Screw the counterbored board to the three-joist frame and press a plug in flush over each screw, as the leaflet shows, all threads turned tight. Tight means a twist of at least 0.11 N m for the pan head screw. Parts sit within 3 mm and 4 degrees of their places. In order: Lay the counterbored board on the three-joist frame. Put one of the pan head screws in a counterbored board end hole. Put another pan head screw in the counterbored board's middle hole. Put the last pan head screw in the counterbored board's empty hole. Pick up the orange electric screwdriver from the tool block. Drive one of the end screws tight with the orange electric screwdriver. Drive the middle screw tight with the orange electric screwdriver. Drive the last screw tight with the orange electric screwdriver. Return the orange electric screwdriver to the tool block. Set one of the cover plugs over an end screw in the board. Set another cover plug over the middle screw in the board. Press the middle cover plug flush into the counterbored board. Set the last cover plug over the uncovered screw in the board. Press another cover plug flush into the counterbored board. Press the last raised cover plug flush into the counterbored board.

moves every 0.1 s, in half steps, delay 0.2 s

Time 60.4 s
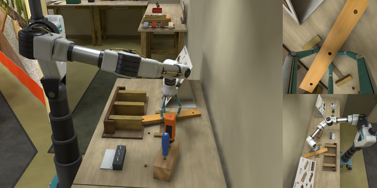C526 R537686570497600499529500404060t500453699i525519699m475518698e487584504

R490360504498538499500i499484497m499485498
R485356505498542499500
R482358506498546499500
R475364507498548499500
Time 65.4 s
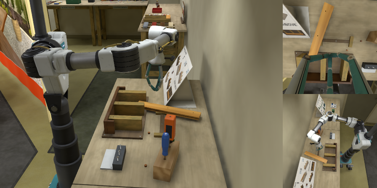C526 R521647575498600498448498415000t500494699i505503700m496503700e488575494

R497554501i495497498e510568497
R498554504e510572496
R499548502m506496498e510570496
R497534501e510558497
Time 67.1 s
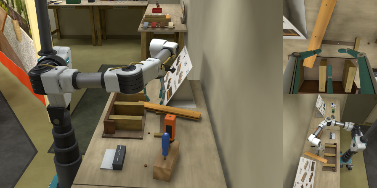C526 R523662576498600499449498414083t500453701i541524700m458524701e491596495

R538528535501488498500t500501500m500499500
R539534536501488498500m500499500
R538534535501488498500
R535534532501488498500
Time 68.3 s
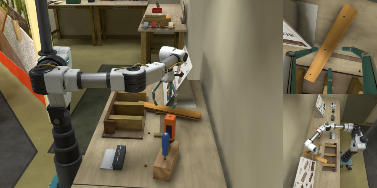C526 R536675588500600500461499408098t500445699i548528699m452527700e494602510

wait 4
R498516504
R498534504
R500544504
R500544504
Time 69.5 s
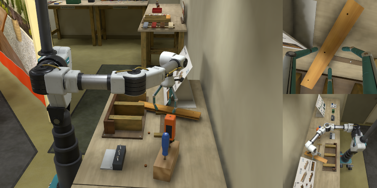C526 R537683588500600500462500408098t500445699i548528699m452527700e494607511

hold
Rt500503500i497499500m502499500
R499498502t500509500i493496500m507496500
Rt500512500i489494500m510494500
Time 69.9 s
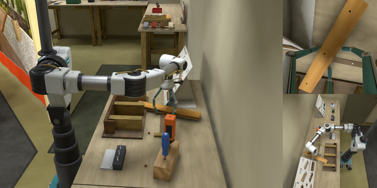C526 R537686588500600500462500408098t500445699i548528699m452527700e494608511

Rt500512500i490494500m510494500
Rt500499500i490494500m511494500
Ri490494500m500500499
Rt500504499i498498499m501498499
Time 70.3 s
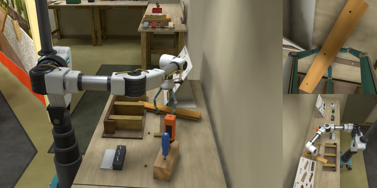C526 R537686588500600500462500408077t500454700i538523700m462522700e494608511

Rt500513499i492494498m509494498
Rt500519497i485490496m519489496
Rt500520497i482487495m519487496
Rt500520497i487486496m512487497
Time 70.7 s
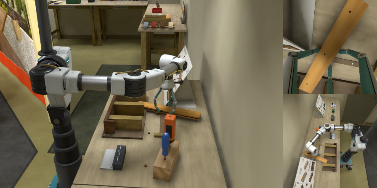C526 R537686588500600500461500408070t500454699i532521699m466521699e494608511

Rt500519497i493486497m506486498
Ri494485498m505486498
hold
Ri495484497m505485497
hold
Ri496484498m504485498
R498488499
R498474495i497485498m503485498
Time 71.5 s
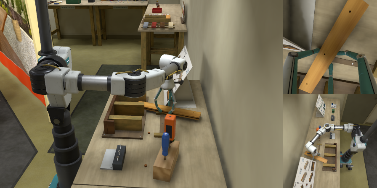C526 R537686588500600500462500408060t500454699i525519698m474519698e494608511

R497454490
R496436483i497485497m502485498
R495424476
R494420472
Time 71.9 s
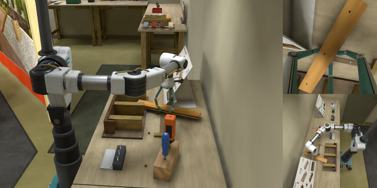C526 R537683587500600499461500408061t500453699i526519698m474518698e493607510

R495418470i499485498m501485498
R494420467
R496424468
R495434470
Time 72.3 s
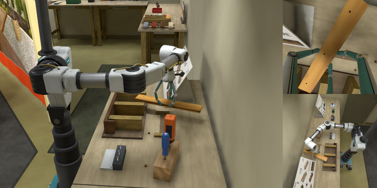C526 R537671582500600500462500408061t500453699i525518698m473517698e493601505

R496450479
R496470490
R497484497
hold
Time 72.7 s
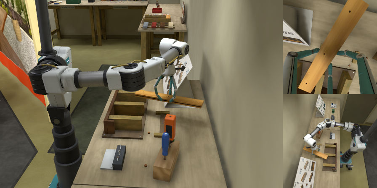C526 R536661577500600500462500408061t500453699i525518698m473517698e492596501

hold
hold
B496500500
B486500500
B472500500
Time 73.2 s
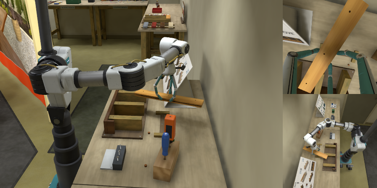C526 R536660577500600500462500408061t500452699i525518698m473517698e492595500

R490490503501500498500 B459500500
B449500500
B443500500
B441500500
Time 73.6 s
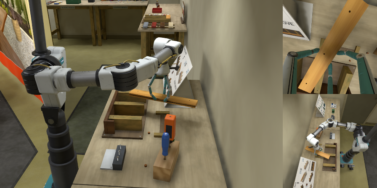C526 R526661577500600500462499408061t500452699i525518698m473517698e481595501

B443500500
B450499499
B461499499
R502498501 B474500500
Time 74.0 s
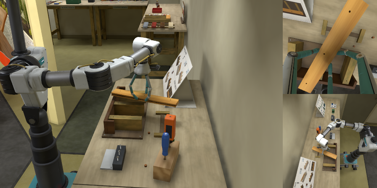C526 R500660578500600500461500408061t500452699i525518698m473517698e456595502

B489500500
hold
hold
Rm500486498
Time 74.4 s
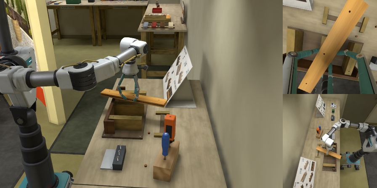C526 R488660578500600500461500408061t500452699i525518698m473517698e444595502

hold
hold
hold
hold
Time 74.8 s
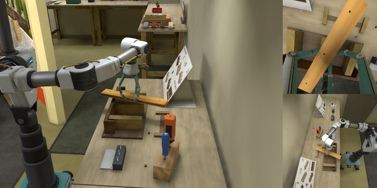C526 R489660578500600500461500408061t500452699i525518698m473517698e444595502

hold
hold
R500492500500486500500
R503490497500472500500
R506488496500460500500
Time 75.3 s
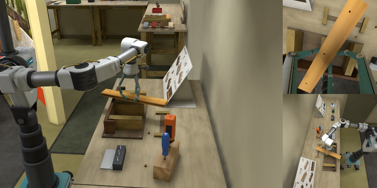C526 R489660578500600500461500408061t500452699i525518698m473517698e444595502

R507486494500456500500
R509488495500452500500
R509488495501452498500
R509488495500450500500
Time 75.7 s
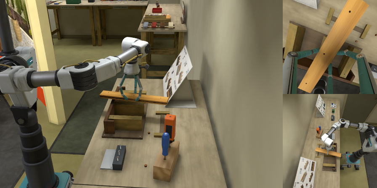C526 R490660577500600500479500402061t500452699i525518698m472517698e444595502

R508488497498452499500
R507488499492452499500
R506490502488454497500
R505490504483454495500
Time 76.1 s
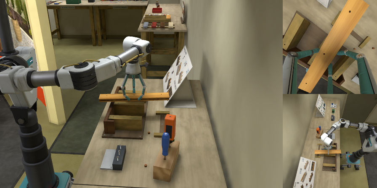C526 R492658576500600499507499400061t500452699i525518698m473517698e444594502

R503490503481456494500
R503490503480456492500
R503490503479458489500
R500490504479458489500
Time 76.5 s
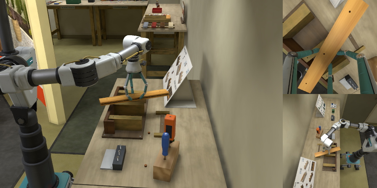C526 R493658576503600491532491406061t500452699i525518698m473517698e445592506

R498490504477458486500
R498490506478460485500
R496492505479460483500
R496494505479460483500
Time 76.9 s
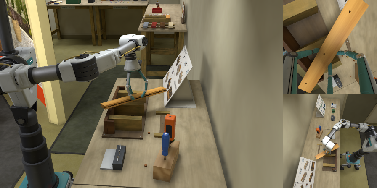C526 R495657575512597481553477418061t500452699i525518698m472517698e444588510

R494494504478460480500
R493496501479462478500
R493494501481462477500
R491494501482462475500
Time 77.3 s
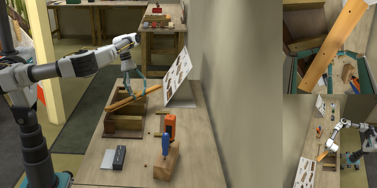C526 R495656575527593474567462436061t500452699i525517698m472517698e444584511

R491496501483462473500
R489496500484464472500
R489498500486466471500
R490500498486466471500
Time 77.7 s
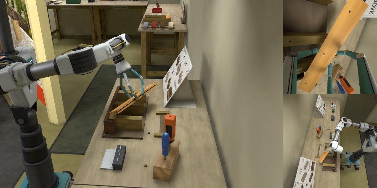C526 R496656575546584472572446456061t500451699i525517698m472516698e443580510

R491500496487466469500
R489502495488466467500
R487502495490468466500
R488502493491470464500
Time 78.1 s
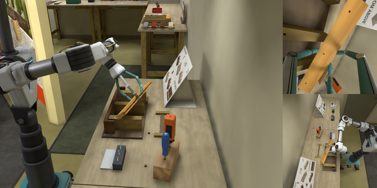C526 R496656574565572476568431475061t500451699i525517698m472516698e441577507

R489504491492472462500
R490508494493476460500
R490510494493480458500m500489499
R491510496495488455500
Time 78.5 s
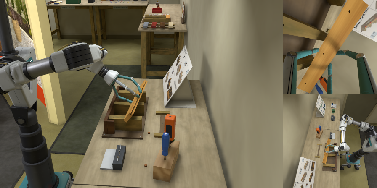C526 R496656573582556486555417491061t500451699i525516698m472515698e440575504

R491512496496494453500e512520561
R493512497497498455500e509514584
R493512497497500460500e505506588
R494506500498500473500e501504565
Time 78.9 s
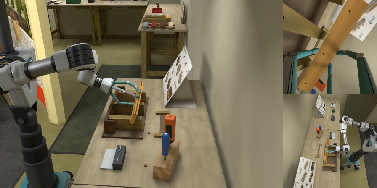C526 R496657572594534492534406498061t500451699i525516698m472515698e442577509

hold
hold
R498496499
hold
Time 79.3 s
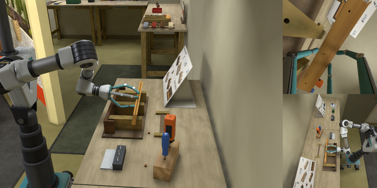C526 R495658572598517492517401499061t500450699i525516698m472515698e442578521

hold
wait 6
R497502503e499502513
R497508503501500498500e499498519
R497512503e498498527
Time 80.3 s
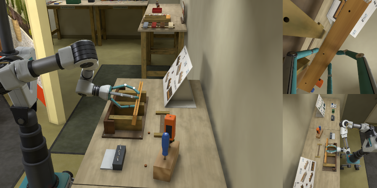C526 R496658572598517492517401499061t500450699i525516698m472515698e442578521

R497514501e498500527
R497516501
R497514501
hold
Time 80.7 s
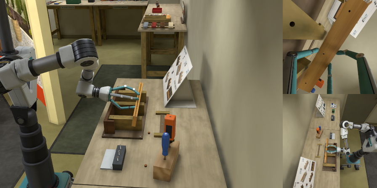C526 R496660572598516492516401499061t500450699i525516698m472515698e442578525

R497504501t500518498i498493499m501493499
Rt500506500i499497500m500497500
Rt500499500i501500500m499499500
Rt500498500i501500500m498499500
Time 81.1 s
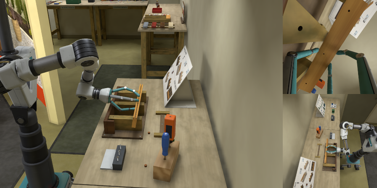C526 R496662572598516492516401499061t500451699i525516698m473516698e442578527

Rt500498500i502500500m497500500
Rt500498500i503500500m496500500
Rt500495500i507503500m492503500
Rt500493500i516507501m484508501
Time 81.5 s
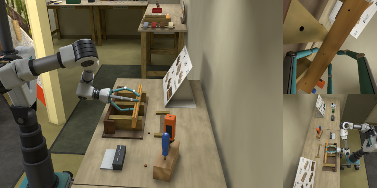C526 R495662572598516492516401499066t500448699i527518698m471518698e442579527

Rt500496500i515507501
Rt500501500m494504500
Rt500504500i502501500m500501500
Rt500505500m501500500
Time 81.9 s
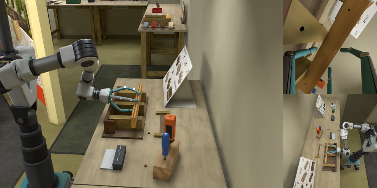C526 R495662572598516492516401499093t500442699i543525699m456525699e442579527

Rt500504500
Rt500504500
hold
hold
hold
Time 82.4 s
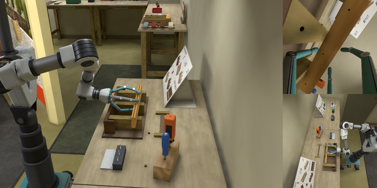C526 R495662572598516492516401499089t500448699i544525699m456525699e442579527

hold
Rt500502500
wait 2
Rt500499500i503501500m498501500
Rt500499501
Rt500499501m498501500
Rt500499500
R494498504
R485498505e496492516
R476492505e490478530
R471480503e486468529
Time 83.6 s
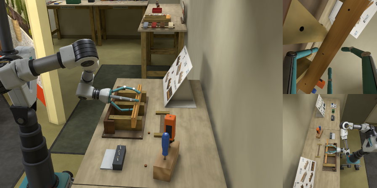C526 R495662572598516492516401499093t500447700i546526699m454526699e442579527

R471468503t500506500i495497500m505497500
R474460505t500511500i490495500m510494500
R481460503499500508500t500512500i489494500m511494500
R493464501500500522500t500503500i496498500m503498500
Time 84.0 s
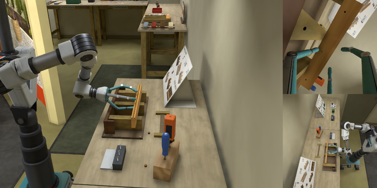C526 R491659572598516492516401499086t500451700i543525699m457525699e440574531

R500468500501500535500t500508499i490494499m510494499
R507472499503500545500t500501500i499500500m501500500
R511474500504500547500t500508499i492495499m508495499
R513476501505500550500t500500501i502501501m498501501
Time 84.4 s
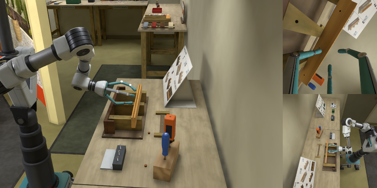C526 R490655572596528492528404499061t500462699i532518699m469518699e438566525

R514478503505500552500
R514478503505500552500
R516478504505500552500t500499500
R516482502505500552500
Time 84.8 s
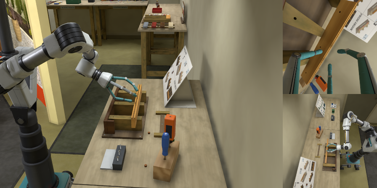C526 R491653571584554492554416496062t500462700i533519700m468519700e434558510

R518482503505498552500
R519484501507498552500
R519484501507498551500
R519488501505500552500
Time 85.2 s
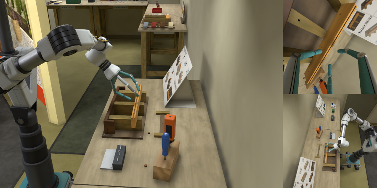C526 R493652572565576493576435494063t500462700i533519700m467519700e431557499

R521488502505500552500
R521492502505500552500
R523494501505500550500
R522496498505498550500
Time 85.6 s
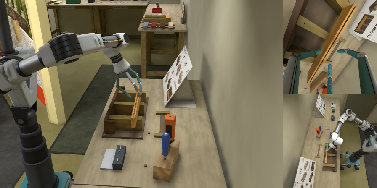C526 R495651571540592496591460492063t500462700i533519700m467519700e433563494

R522500500504498549500
R517506501503500545500
R512508503503500534500
R506504502502500520500
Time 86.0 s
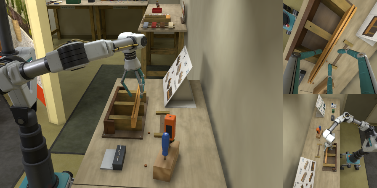C526 R497651571512599499599488492063t500462700i533519700m467519700e438572498

R499500502
hold
hold
hold
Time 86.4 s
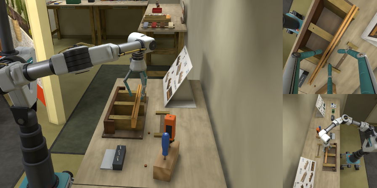C526 R498652571500600500600501492063t500462700i533519700m467519700e441577502

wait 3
R499512502
R499526502
R497540501
R497542503
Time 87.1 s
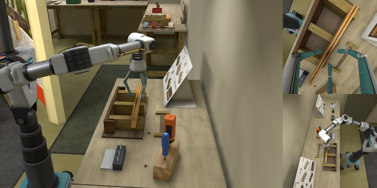C526 R498653571500600500600500492063t500462700i533519700m467519700e441577502

R490536503
R486524503
R480512502
R475504503
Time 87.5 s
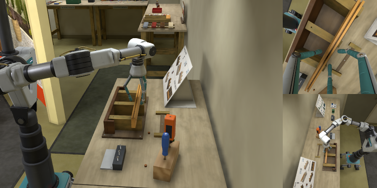C526 R497660571500600500600500492063t500462700i533519700m467519700e442581502

R472502504
R474500506e496492490
R474502505
R474502505
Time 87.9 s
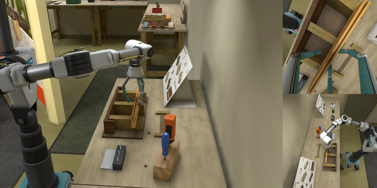C526 R494662571500600500600500492064t500462700i533520700m467520700e441581500

R472504504
R475506503
R475506503
R477506503
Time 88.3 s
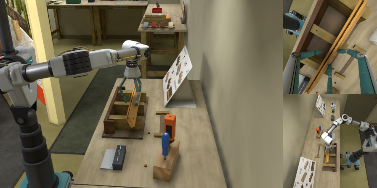C526 R490662572500600500600500492064t500462700i533519700m467519700e441579498

R477504503
R477506503
R477506503
R477506503t500498500i502501500m498501500
